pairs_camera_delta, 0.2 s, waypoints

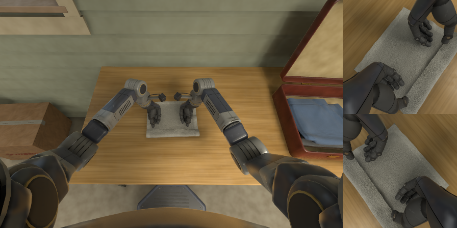R 72 43 808, 0 92 38, -38 -36 86, 23, tips 15 28 124, 21 66 125, 4 66 125, -12 67 122, -28 69 109. L -83 46 804, 1 92 39, -37 36 -85, 23, tips 15 -28 125, 21 -66 125, 4 -66 125, -12 -66 122, -28 -69 109. Base. Head 1 60. Camera 1561, 0 -50 -87

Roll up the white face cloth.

R: position x=+0 y=-5 z=+3 rotation rx=+1.9 ry=+0.0 rz=+0.0 grip=+2 thumb thumb_x=+0 thumb_y=-1 thumb_z=+0 index index_x=+0 index_y=+0 index_z=+0 middle middle_x=+0 middle_y=+0 middle_z=+0 ring ring_x=+0 ring_y=+1 ring_z=+0 little little_x=+0 little_y=+0 little_z=+0 | L: position x=+0 y=-6 z=+2 rotation rx=+1.7 ry=+0.0 rz=+0.0 grip=+1 thumb thumb_x=+0 thumb_y=-1 thumb_z=+0 index index_x=+0 index_y=-1 index_z=+0 middle middle_x=+0 middle_y=+0 middle_z=+0 ring ring_x=+0 ring_y=-1 ring_z=+0 little little_x=+0 little_y=+1 little_z=+0 | head pan=+0.1 tilt=-0.1
